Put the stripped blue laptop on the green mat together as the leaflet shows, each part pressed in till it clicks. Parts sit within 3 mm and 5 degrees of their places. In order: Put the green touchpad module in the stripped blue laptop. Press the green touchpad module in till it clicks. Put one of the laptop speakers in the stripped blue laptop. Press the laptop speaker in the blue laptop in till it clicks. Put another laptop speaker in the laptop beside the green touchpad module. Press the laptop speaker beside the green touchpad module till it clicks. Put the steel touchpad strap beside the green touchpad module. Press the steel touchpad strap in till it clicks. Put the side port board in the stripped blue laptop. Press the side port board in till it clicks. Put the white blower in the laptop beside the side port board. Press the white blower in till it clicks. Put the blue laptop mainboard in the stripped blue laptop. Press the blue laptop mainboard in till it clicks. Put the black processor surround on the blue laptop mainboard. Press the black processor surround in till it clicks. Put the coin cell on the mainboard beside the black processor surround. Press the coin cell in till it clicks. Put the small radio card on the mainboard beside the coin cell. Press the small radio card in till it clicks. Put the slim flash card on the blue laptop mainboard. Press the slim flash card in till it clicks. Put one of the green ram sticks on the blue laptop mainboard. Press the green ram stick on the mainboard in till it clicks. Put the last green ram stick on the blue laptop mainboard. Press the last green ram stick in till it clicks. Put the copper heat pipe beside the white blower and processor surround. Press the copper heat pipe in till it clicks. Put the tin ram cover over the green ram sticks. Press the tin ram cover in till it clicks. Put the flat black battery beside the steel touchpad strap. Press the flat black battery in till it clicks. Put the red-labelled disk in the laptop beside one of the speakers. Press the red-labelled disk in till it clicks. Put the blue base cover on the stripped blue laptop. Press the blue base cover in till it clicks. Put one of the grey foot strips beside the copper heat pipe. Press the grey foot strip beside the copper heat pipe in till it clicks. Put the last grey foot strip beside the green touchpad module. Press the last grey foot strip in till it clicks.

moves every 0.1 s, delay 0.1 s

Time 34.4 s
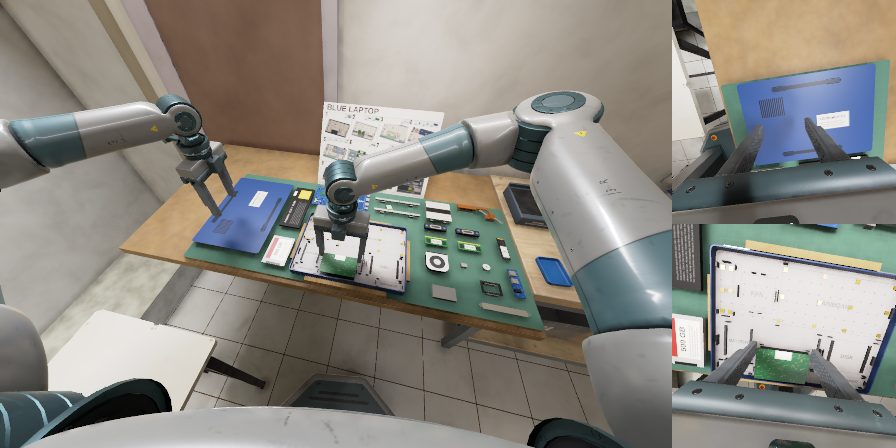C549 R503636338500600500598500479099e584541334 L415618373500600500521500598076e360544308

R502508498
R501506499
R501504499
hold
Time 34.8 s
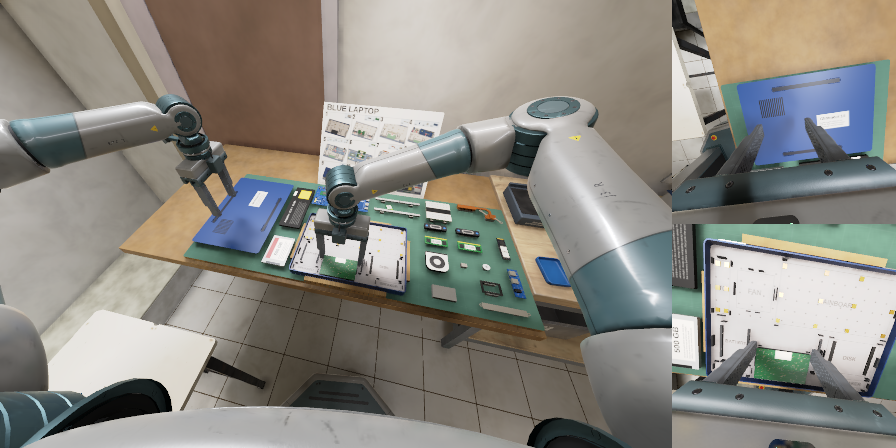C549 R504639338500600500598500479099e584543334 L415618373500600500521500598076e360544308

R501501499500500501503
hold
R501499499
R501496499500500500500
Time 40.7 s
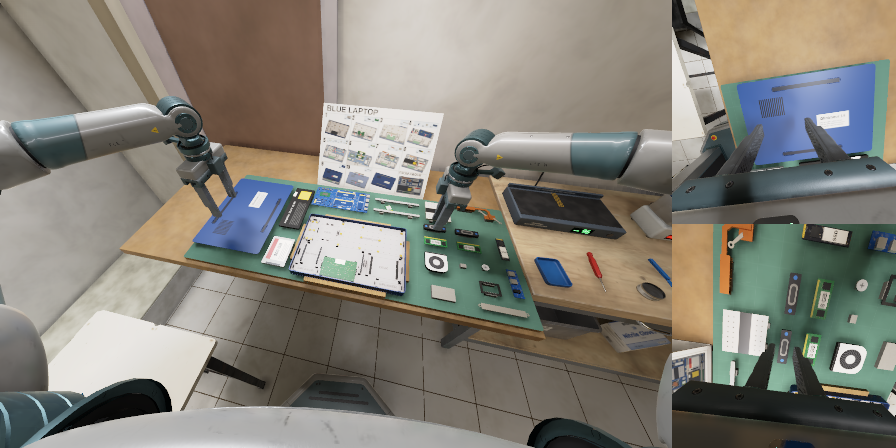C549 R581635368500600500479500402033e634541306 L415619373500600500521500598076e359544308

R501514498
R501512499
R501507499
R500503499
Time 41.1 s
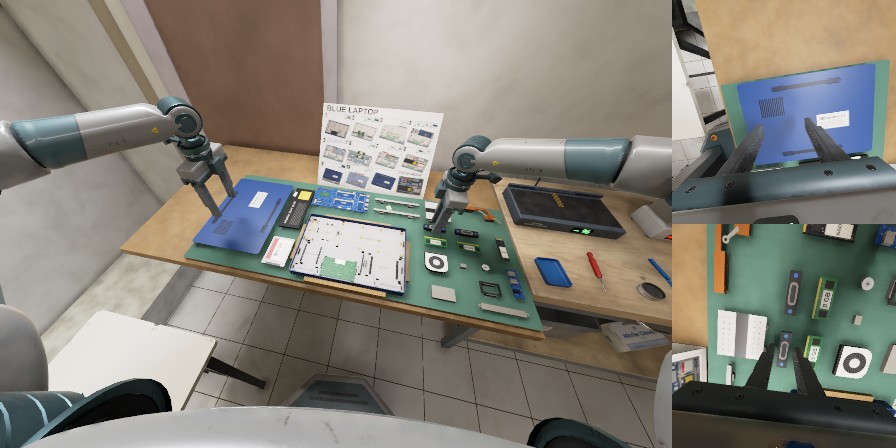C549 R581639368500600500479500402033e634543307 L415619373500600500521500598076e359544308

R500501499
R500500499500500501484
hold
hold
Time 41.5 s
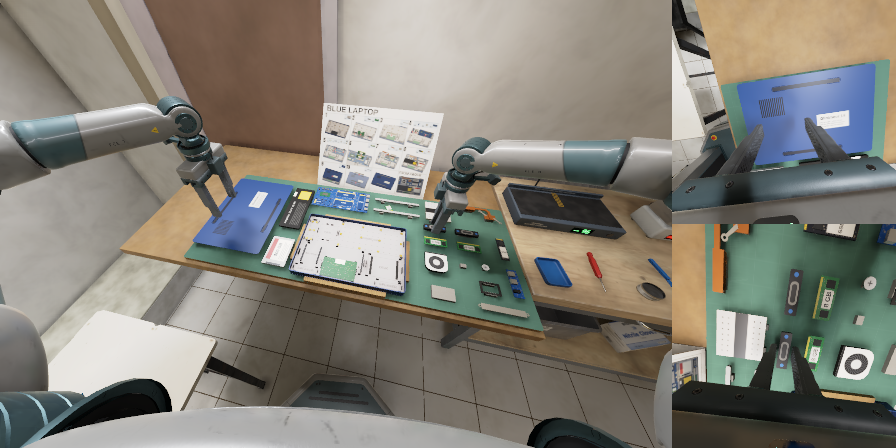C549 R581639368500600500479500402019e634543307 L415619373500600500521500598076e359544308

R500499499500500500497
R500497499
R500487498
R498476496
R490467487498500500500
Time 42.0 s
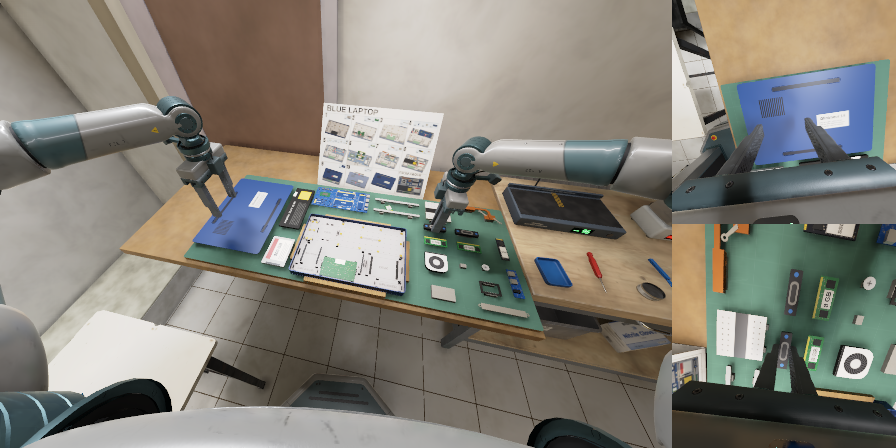C549 R581638368500600499479499402019e634542306 L415619373500600500521500598076e359544308

R480465476496500501500e497479500
R468473463494500501500e494482503
R459482453493500501500
R453491447493500501500
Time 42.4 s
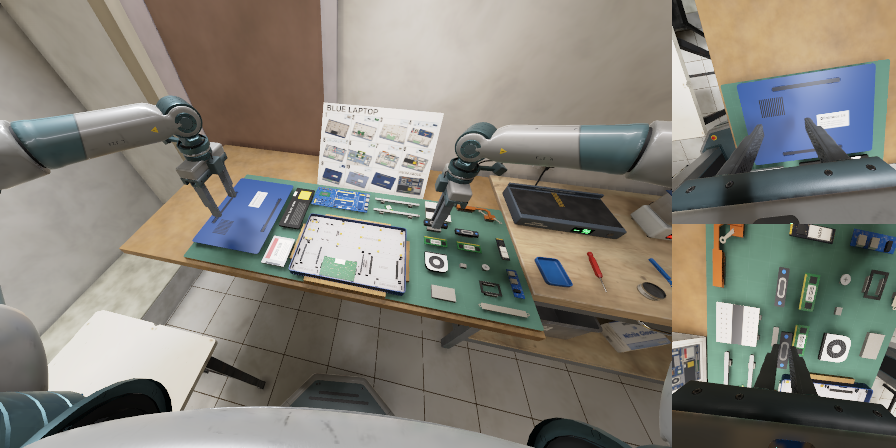C549 R574627360499600496479496402019e634535306 L415618373500600500521500598076e359544308

R451495444493500502500
R450498444493500502500
R451499443492500502500
R451500444492500502500e479500518
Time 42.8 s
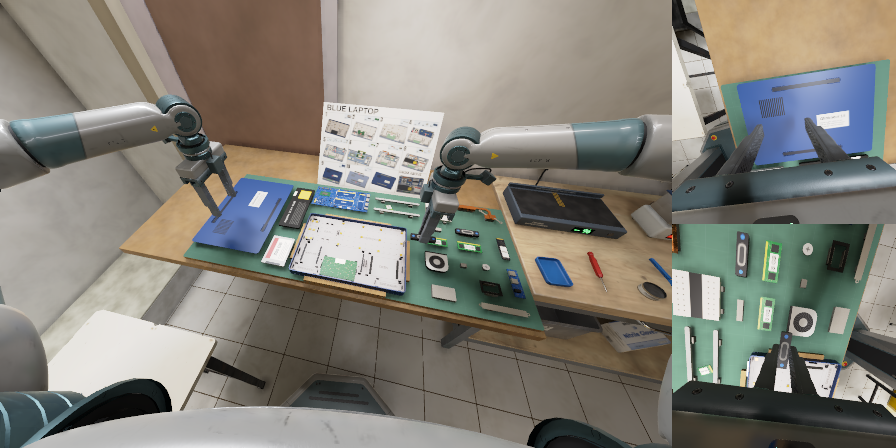C549 R558626343497599489479488403019e630535310 L415618373500600500521500598076e359544308

R452500445492500502500e477500519
R455502449493500502500e477503519
R461506454494500502500e477506518
R470513464
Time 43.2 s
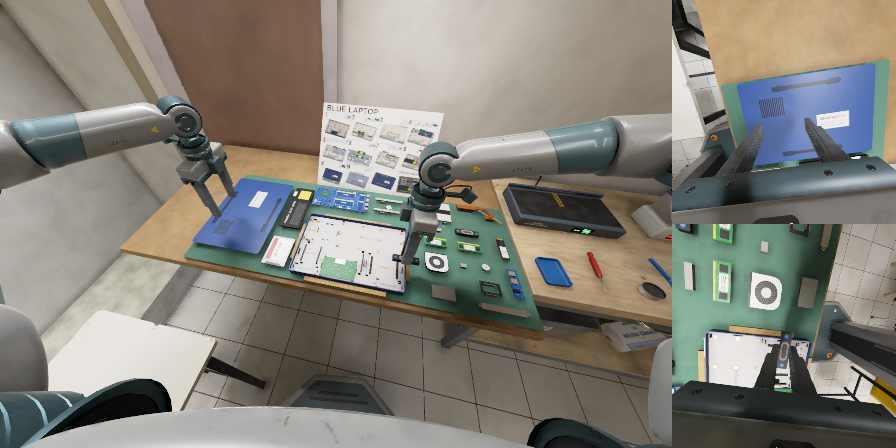C549 R545626328496598481480481404019e624535314 L415619373500600500521500598076e360544309

R478518475
R488521485
R494519492
R499513496
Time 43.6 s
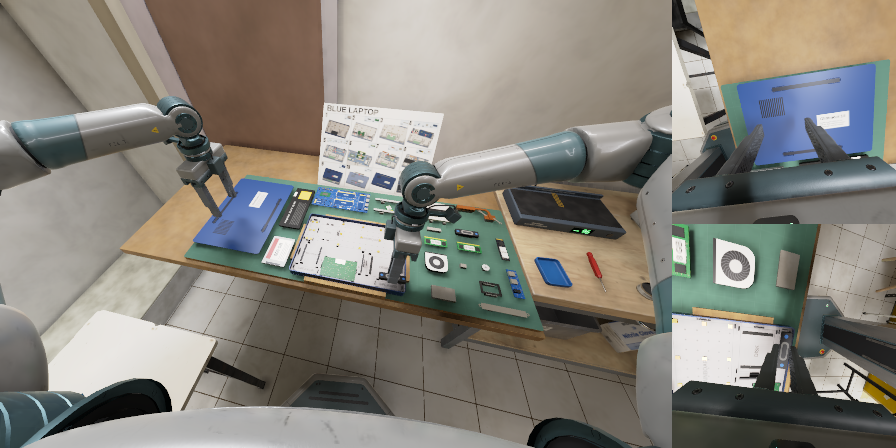C549 R536633318495597478480478405019e618540319 L415619373500600500521500598076e360544309

hold
hold
hold
hold
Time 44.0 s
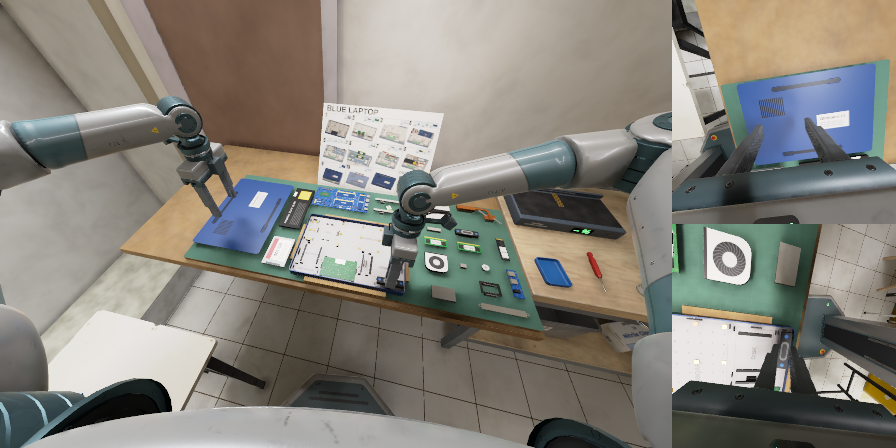C549 R536635318495597478480477405019e618541319 L415619373500600500521500598076e360544308

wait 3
R500502500
R500505500
R500507500
R500507499
R500505499
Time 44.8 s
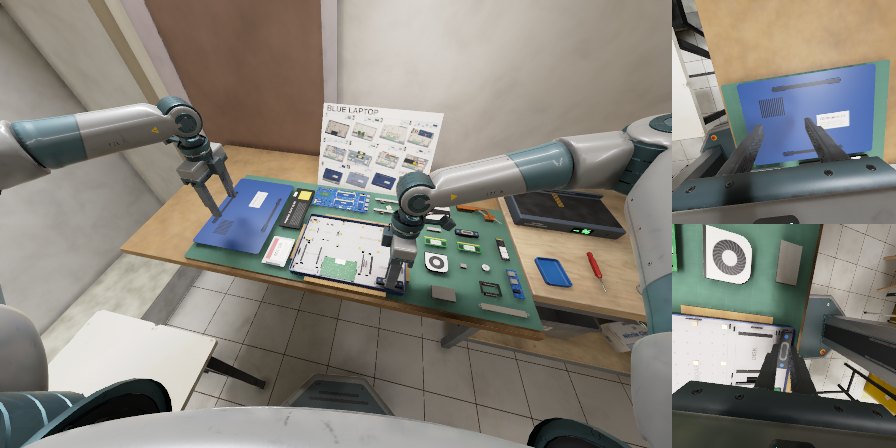C549 R536637318495597478480477405019e618542319 L415619373500600500521500598076e360544308

R500504499
hold
R501501499500501500504
hold
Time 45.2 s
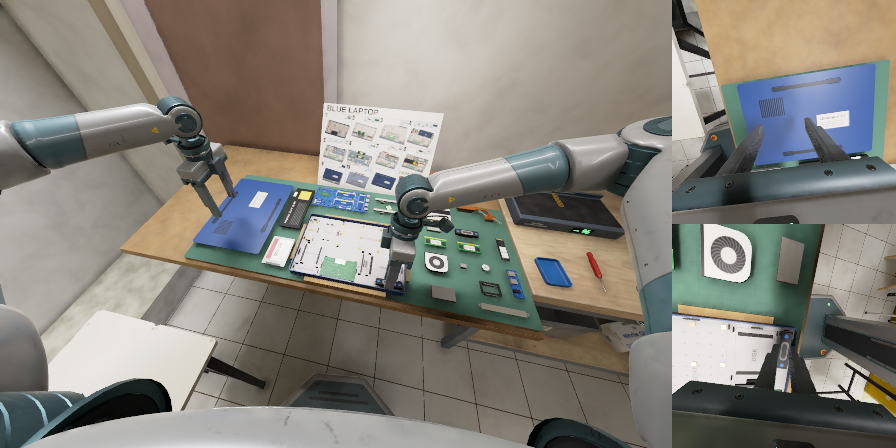C549 R535638318495597478480478405019e618543320 L415619374500600500521500598076e360544309

hold
R501499499500500500500
R501498499
R500494499
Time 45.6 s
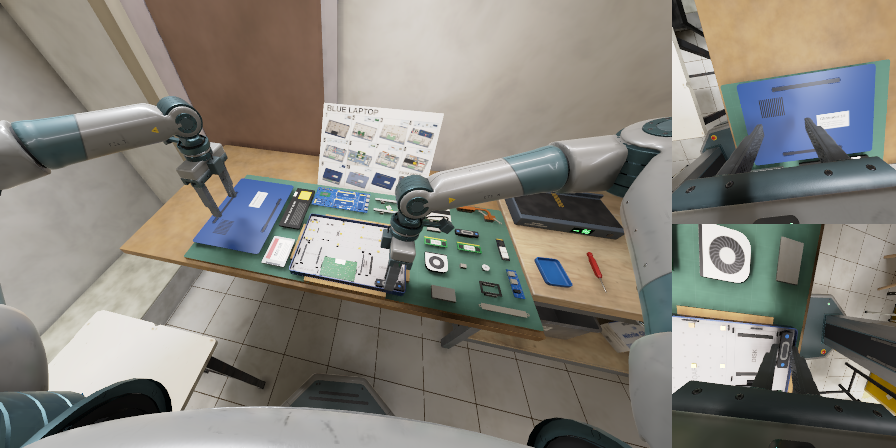C549 R536638318495597478479477405023e618543320 L415619373500600500521500598076e360544308

R500491499
R500491499
R501494499501500500477
R501499498506500498500
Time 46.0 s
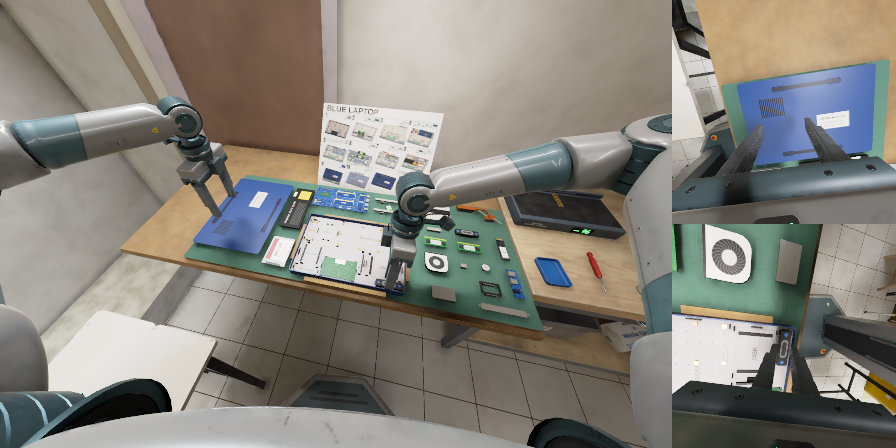C549 R535636318495597478479478405023e618542319 L415619373500600500521500598076e360544309

R501502498512500497500
R501503498517500496500
R500502498518500496500e490492506
R500504498513500498500
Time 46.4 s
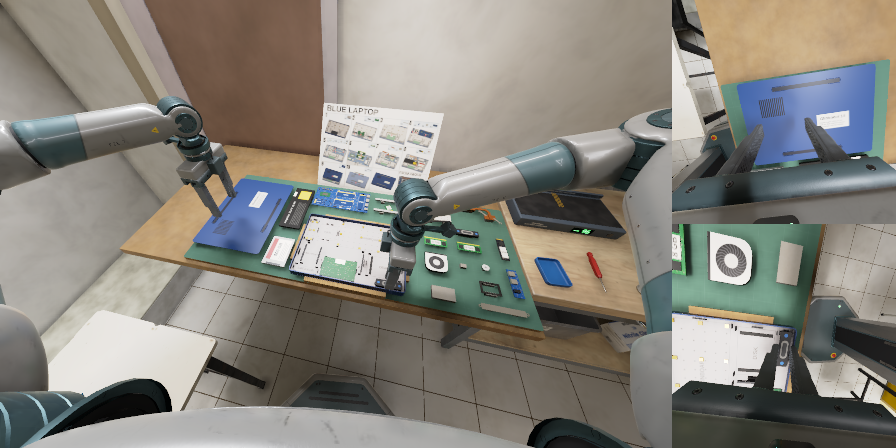C549 R536637318499600493478493403000e616540321 L415619373500600500521500598076e360544309

R500506499508500499500
R501509499
R501511499
R501513499
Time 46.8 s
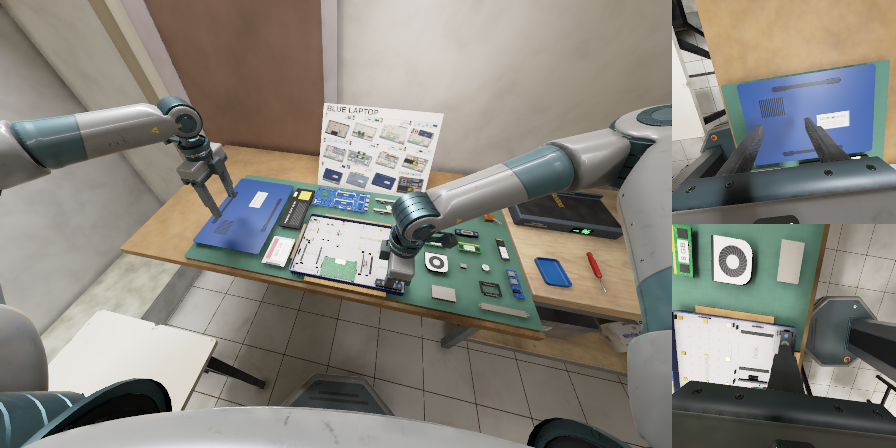C549 R535638318500600500478500402000e615540322 L415619374500600500521500598076e360544309

R501515499
R502516499
hold
hold
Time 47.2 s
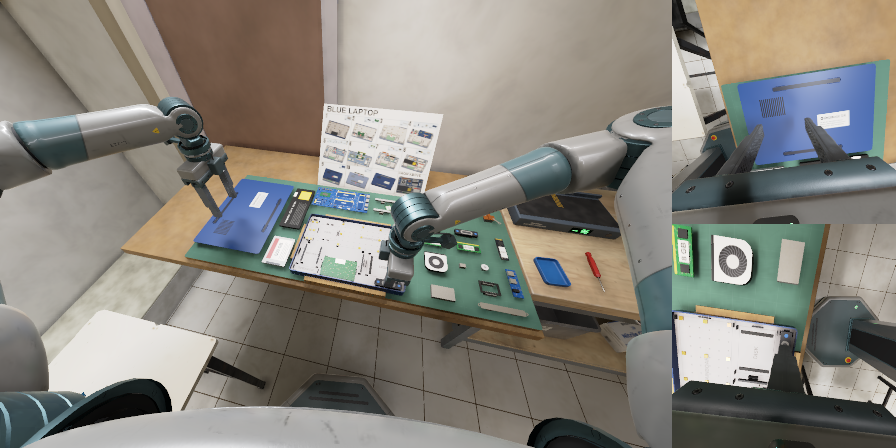C549 R536639319500600501478501402000e615541323 L415619374500600501521500598076e360544310

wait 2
R502504499
R503491499e500491498
R508475503e508478492
R516461508
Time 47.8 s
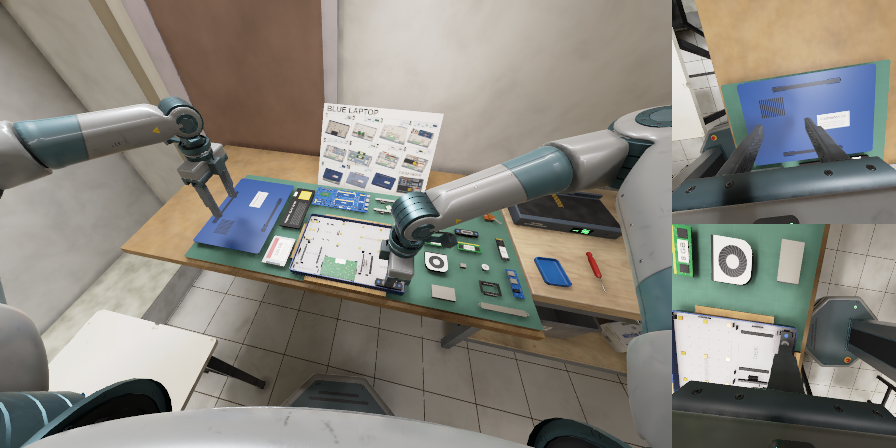C549 R536638318500600500478500402000e615538321 L415619374500600500521500598076e360544309

R529459516
R543468524500500500510
R553482532499500500508
R559491536499500500507e542497464
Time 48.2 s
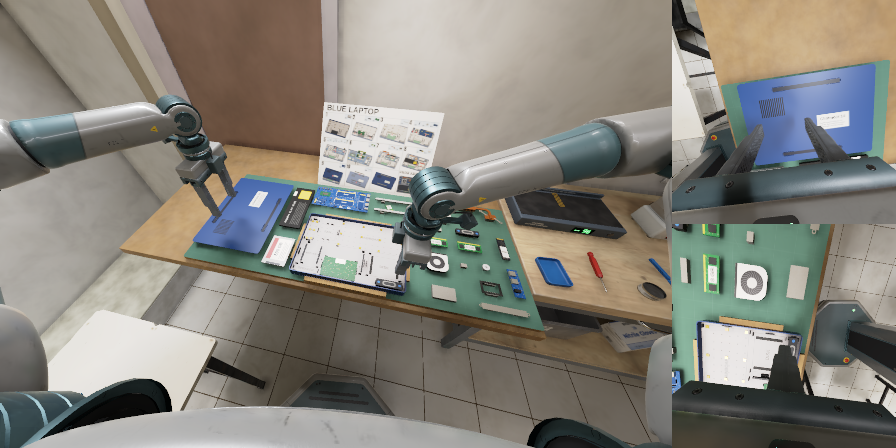C549 R545626324500600500478500402010e627530312 L415618374500600500521500598076e360544309

R561497538e538502466
R561498537501500500506e534503467
R561499537e528505471
R561500537501500499505e523504475
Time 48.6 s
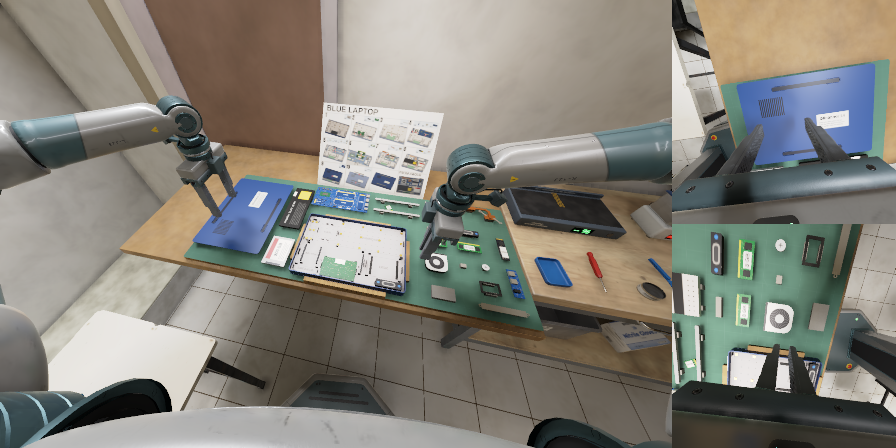C549 R564625336499600499478499402017e639531300 L415619374500600500521500598076e359544308

R561500538
R561500538500500499506
R560500537
R558501536501500500504
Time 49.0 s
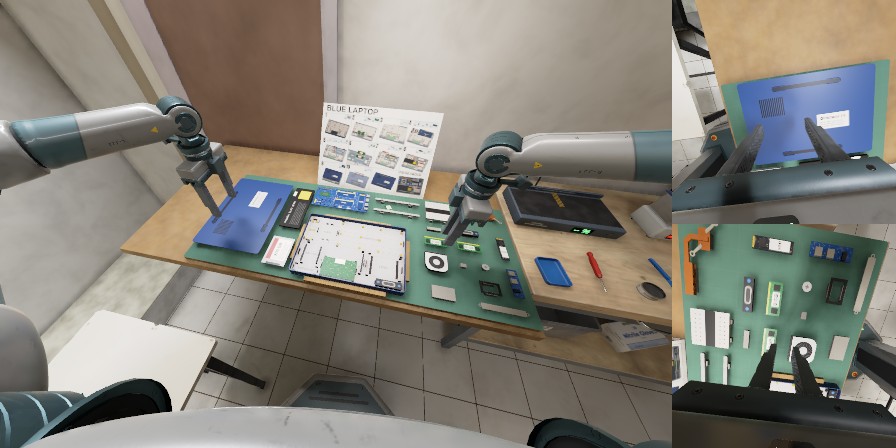C549 R584625349500600499479499402028e645533293 L415619374500600500521500598076e359544309

R554503532
R548508529
R536515521e499508503
R525520515
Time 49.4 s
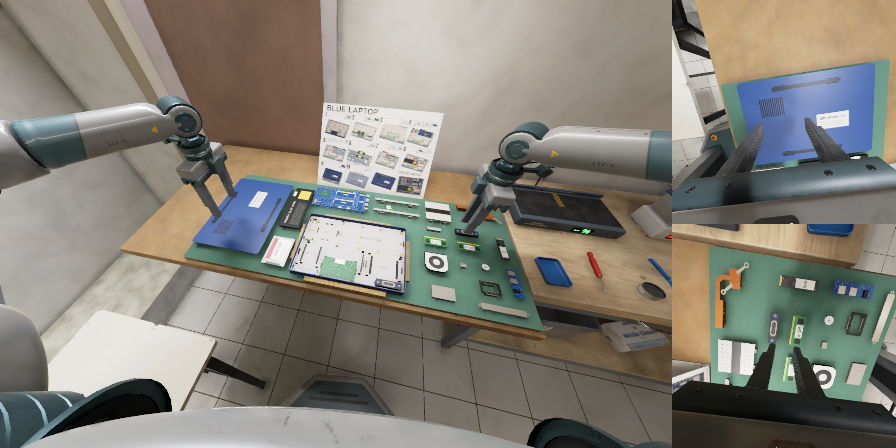C549 R599626359499600500479499402032e647535291 L415619374500600500521500598076e359544309

R514521508
R506519504
R502512500
R500506499
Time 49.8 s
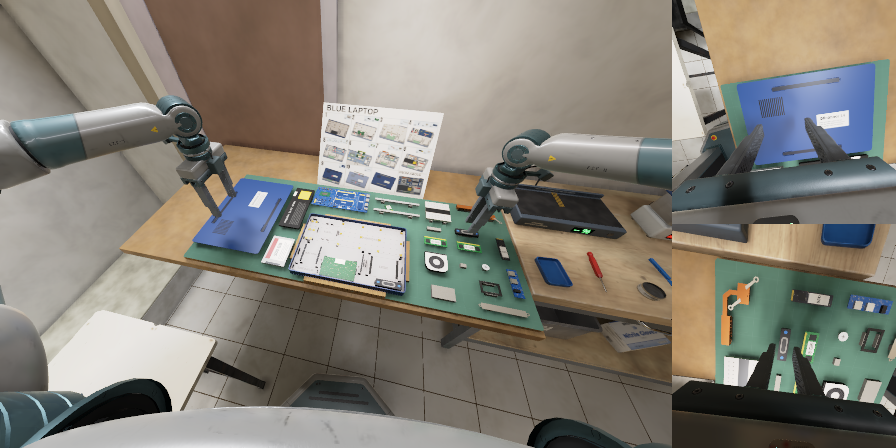C549 R606633363500600500479500402032e646539292 L415619373500600500521500598076e359544308

hold
hold
hold
hold
hold
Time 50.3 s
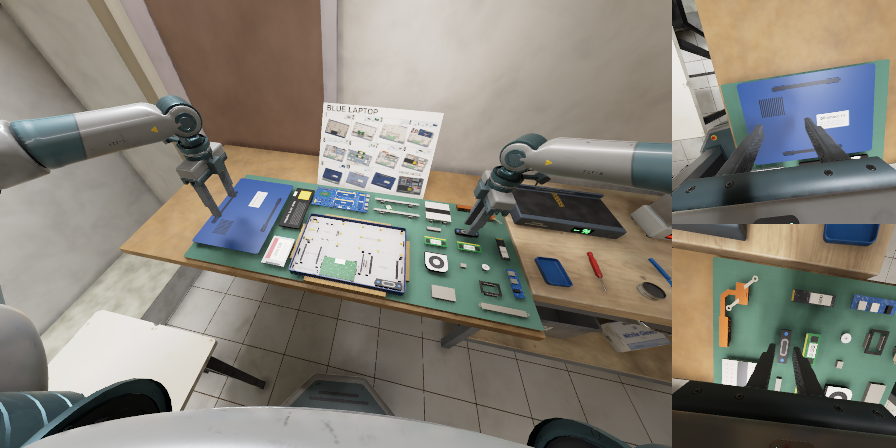C549 R606634363500600500478500402032e646539292 L414619373500600500521500598076e359544308

hold
R499499499
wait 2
R500505499
R500511499
R501514499
R501512499
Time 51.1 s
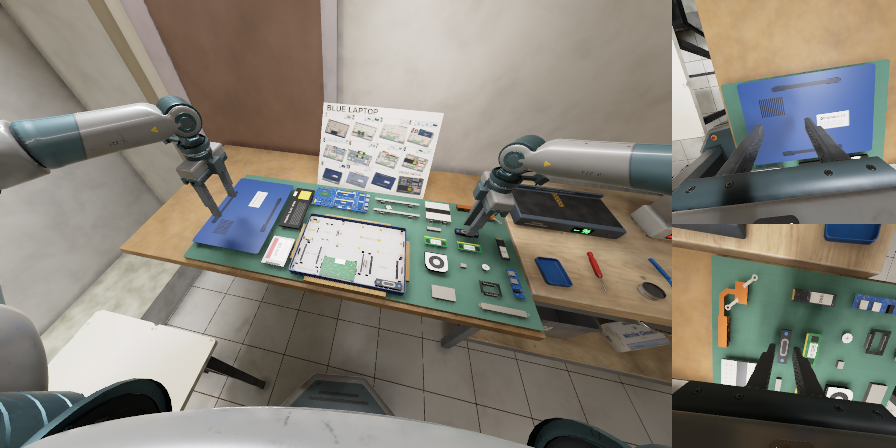C549 R605636363500600500478500402032e646540293 L415619374500600500521500598076e359544309

R500508499
hold
hold
R500499499500500500485
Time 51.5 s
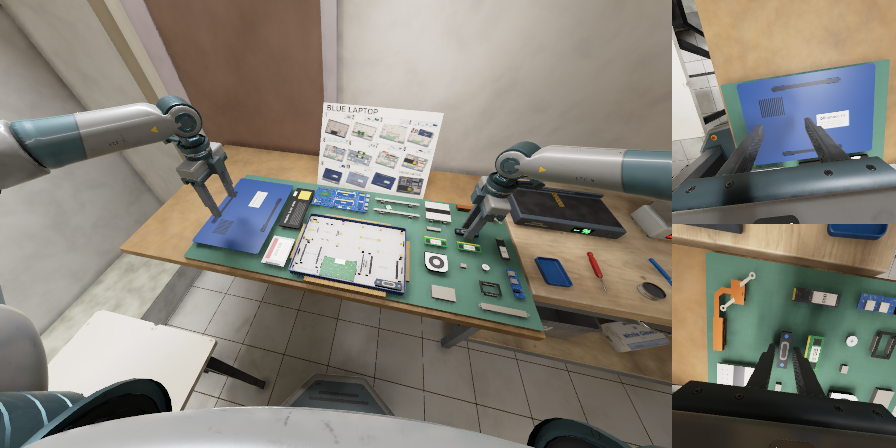C549 R606639363500600500478500402032e646541293 L415619373500600500521500598076e359544308

hold
hold
hold
R500497499500500500497
R500487499
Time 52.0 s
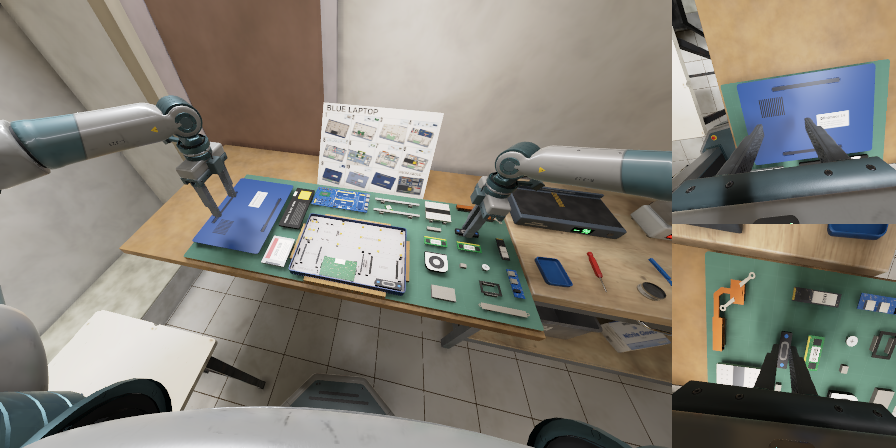C549 R606639363500600500479500402019e646541293 L415619373500600500521500598076e359544308

R498476498
R488466495499500500500
R475463492498500500500
R458469489497500500500e486482515
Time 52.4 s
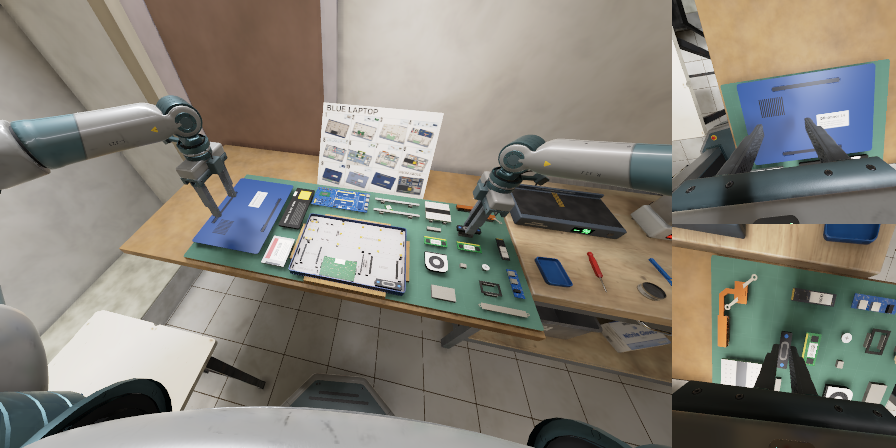C549 R604632362500600500479500402019e646537293 L414619373500600500521500598076e359544308

R444479485496500501500e480484522
R436489483496500501500
R432495482496500501500
R431497481497500501500
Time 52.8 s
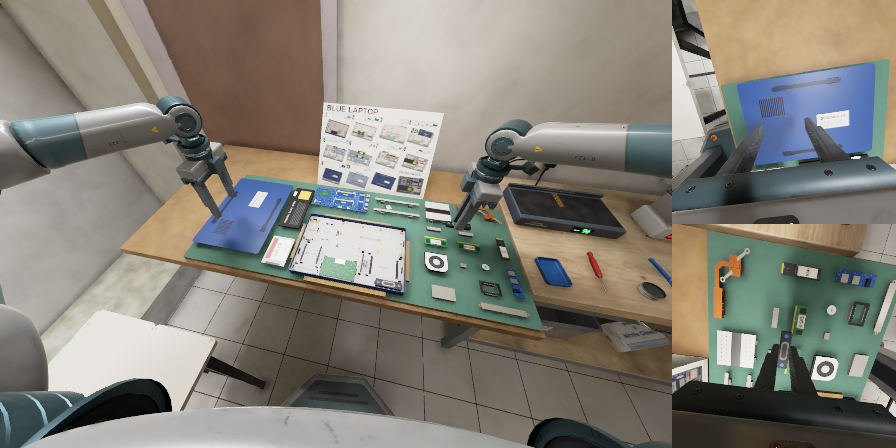C549 R586625358499600496478496402019e639533300 L415619374500600500521500598076e359544309

R431499481497500501500
R431499481497500501500e463497534
R431499481496500501500e459497535
R431499481496500501500e459497533
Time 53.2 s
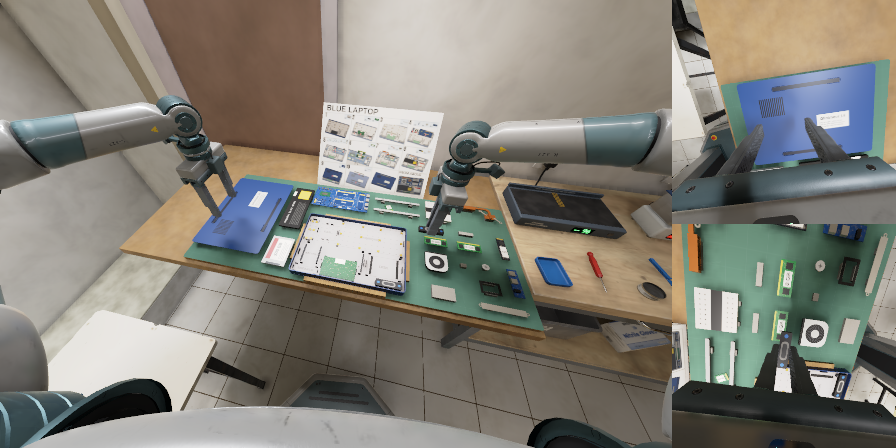C549 R564625352499600492478492403019e628532310 L415619373500600500521500598076e359544309

R431499481496500501500e455499533
R431499481497500502500e454501531
R431499481497500502500e452503530
R431499481497500502500e448503529
